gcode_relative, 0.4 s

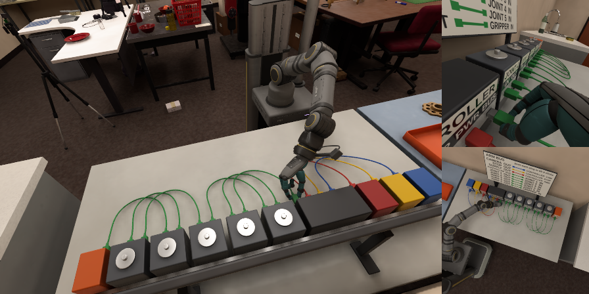R 661 -225 53, 53 0 -85, 3 -100 2, 6, tips 14 25 105, 13 51 105, 5 37 55. Base. Camera 932 -453 611, -68 8 -72, 21 97 -9

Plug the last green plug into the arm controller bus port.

G91 G1 X2.9 Y0.0 Z0.1 A0.0 B0.0 C0.0 S0.0
